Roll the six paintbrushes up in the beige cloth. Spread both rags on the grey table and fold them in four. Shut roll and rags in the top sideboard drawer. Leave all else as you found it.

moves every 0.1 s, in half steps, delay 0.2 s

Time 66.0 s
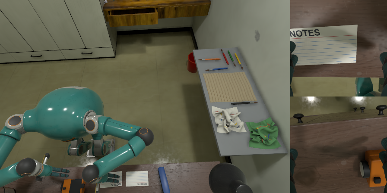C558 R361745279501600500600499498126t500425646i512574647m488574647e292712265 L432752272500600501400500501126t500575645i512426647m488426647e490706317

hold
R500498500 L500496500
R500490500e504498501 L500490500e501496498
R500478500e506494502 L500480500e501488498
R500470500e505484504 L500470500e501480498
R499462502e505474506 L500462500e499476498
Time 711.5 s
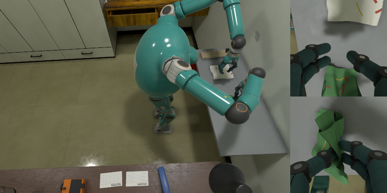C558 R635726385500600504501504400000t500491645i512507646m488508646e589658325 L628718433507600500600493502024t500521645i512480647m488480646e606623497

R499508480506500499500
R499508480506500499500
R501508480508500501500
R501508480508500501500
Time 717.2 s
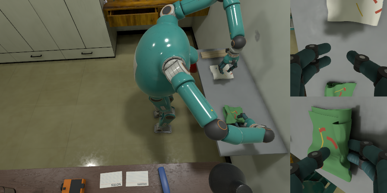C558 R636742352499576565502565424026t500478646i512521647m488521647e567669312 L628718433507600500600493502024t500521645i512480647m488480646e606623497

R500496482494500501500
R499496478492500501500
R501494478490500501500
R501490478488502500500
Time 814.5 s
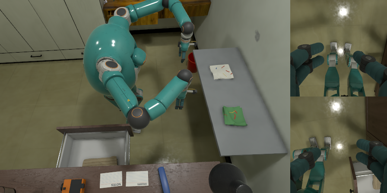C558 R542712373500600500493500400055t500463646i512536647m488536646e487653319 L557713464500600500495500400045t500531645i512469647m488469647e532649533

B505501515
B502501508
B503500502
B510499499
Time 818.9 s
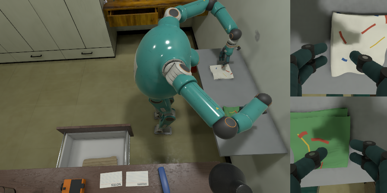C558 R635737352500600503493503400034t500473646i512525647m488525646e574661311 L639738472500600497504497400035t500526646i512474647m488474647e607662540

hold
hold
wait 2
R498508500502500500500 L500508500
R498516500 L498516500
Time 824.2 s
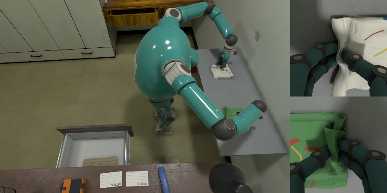C558 R636748351501600505492505400005t500482645i512505647m488504647e574667311 L638749473501600495505495400003t500513646i512491647m488495647e607669540

Rt500520492i500486493m500486493 Lt500484493i500512495m500511494
Rt500520490i500485492m500485492 Lt500477488i500516492m500516491
R500506500t500519491i500486493
Lt500479489
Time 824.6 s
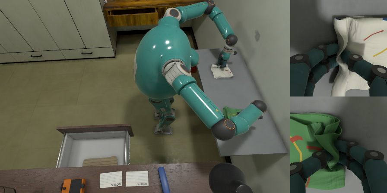C558 R636748351501600505492505400000t500485645i512502645m488502646e574667311 L638749472501600495505495400000t500511645i512494645m488496647e607669540

R500506500 L498506502i500513494
hold
hold
R500508500
hold
R500506500
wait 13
L500508502
hold
hold
hold
R500496500498500500500 L498496502502500502500
R498484500 L498486502504500501500
R500476502496500501500 L500476500
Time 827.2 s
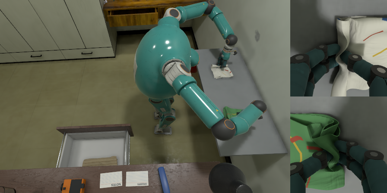C558 R636748351501600505492505400000t500486644i512501645m488502646e574667311 L638749473501600495505495400000t500511645i512494645m488496647e607669540

R500472502 L500472500502500502500
R500474502496498501500 L500472500504500501500
R498474502 L500472500
R499472504498500500500 L500472500502500502500
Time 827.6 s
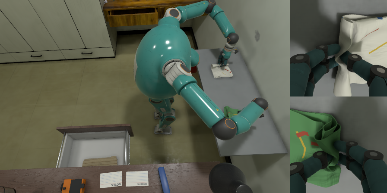C558 R636743351500600503492503400000t500486644i512501645m488501645e574665311 L638745473500600497505497400000t500510645i512495645m488496647e607667540

R499472506498500500500 L498472500502500502500
R499472508498500500500 L498472500
R500470510 L498472502502502500500
R498470512498498500500 L496470503
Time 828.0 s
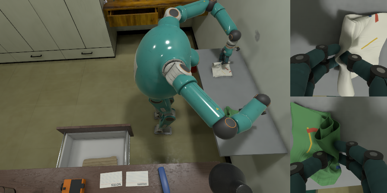C558 R635737352500600501493501400000t500486644i512501645m488501645e574662311 L638738473500600500505500400000t500510645i512495645m488496647e607663540

R498472514 L496470503
R499472516 L497472505
R497470517500498502500 L496470503
R497468517 L496470501
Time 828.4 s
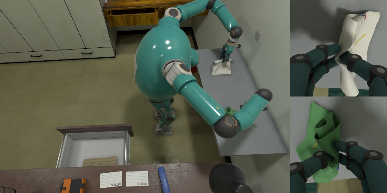C558 R635730354501600499494499400000t500486644i512501645m488501645e575660311 L638732473500600500504500400000t500510645i512495645m488496647e607659540

R499470516500498500500 L496470503
R499472518 L495470505
R497472521500498500500 L495472505
R496476525 L495476505
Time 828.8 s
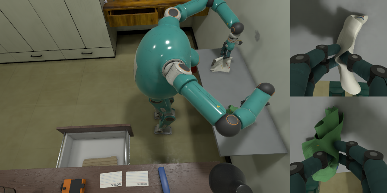C558 R635723358500600500495500400000t500486644i512501645m488501645e576658312 L637725474500600500504500400000t500510645i512495645m488496647e606656542

R496480527500498502500 L495482507
R496484529 L495484507
R497488531500498500500 L493486507500502500500
R497488533 L493486507
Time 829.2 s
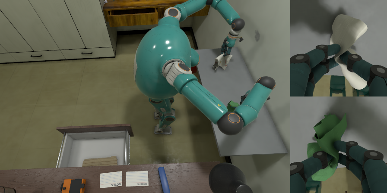C558 R634718363500600500496500400000t500486644i512501645m488501645e578657313 L636719475500600500505500400000t500510645i512495645m488496647e605653543

R497488533 L493488507
R497488531 L493488509500502502500
R496488529500498500500 L493488509
R496488529 L495490507
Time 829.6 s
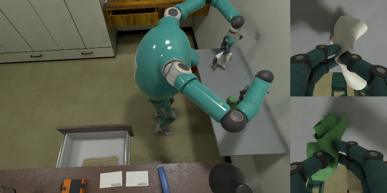C558 R633715370500600500497500400000t500486644i512501645m488501645e582657316 L634716477500600500504500400000t500510645i512495645m488496647e603651545

R494490529 L495490507
R494490529e514492512 L493490507500502500500
R496488527500498500500 L493490507
R498490525 L495490505
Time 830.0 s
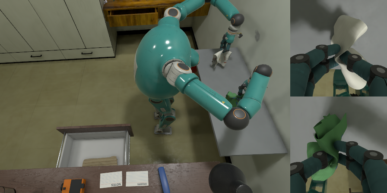C558 R632712377500600499498500400000t500486644i512501645m488501645e586657318 L633714478499600500503500400000t500510645i512495645m488496647e602650546

R498492525 L495490505
R498490525 L495490507500502500500
R497490523 L497490507
R498494512500498500500
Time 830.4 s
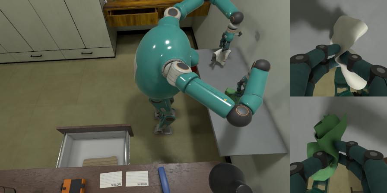C558 R631710382500600499499499400000t500486644i512501645m488501645e589655321 L632711480499600500502500400000t500510645i512495645m488496647e601649548

L498498500
hold
hold
hold
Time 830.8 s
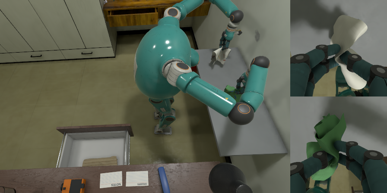C558 R631709385500600499500499400000t500486644i512501645m488501645e591655323 L631710481499600500501500400000t500510645i512495645m488496647e600648549

hold
hold
hold
hold
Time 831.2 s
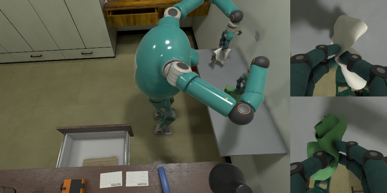C558 R631709385500600499500499400000t500486644i512501645m488501645e590655323 L631710481499600500501500400000t500510645i512495645m488496647e600648549

hold
hold
hold
hold
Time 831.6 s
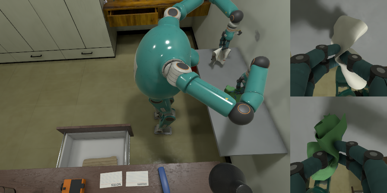C558 R631709385500600499500499400000t500486644i512501645m488501645e590655323 L631710481499600500501500400000t500510645i512495645m488496647e600648549

hold
B497501500
B489503500
B478507500
B467511500
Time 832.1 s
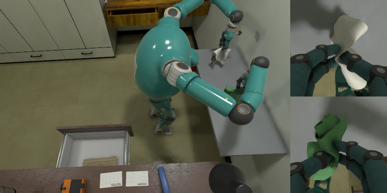C558 R631709385500600500500500400000t500486644i512501645m488501645e590655323 L631710481499600500501500400000t500510645i512495645m488496647e600648549

L492498503500500498500 B457514500
R494498503 B449516501
L498500500 B444518501
B440519500
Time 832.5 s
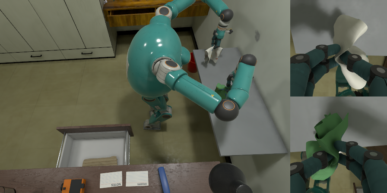C558 R615709391500600500500500400000t500486644i512501645m488501645e577655327 L615710486499600500501500400000t500510645i512495645m488496647e587648553

B439519500
B440519500
B443518500
B449516500
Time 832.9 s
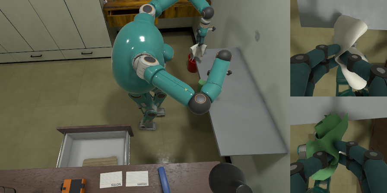C558 R588709399500600499500499400000t500486644i512501645m488501645e551655336 L588710495500600500501500400000t500510645i512495645m488496647e561648561

B456514501
B465512501
B475508500
B487504500
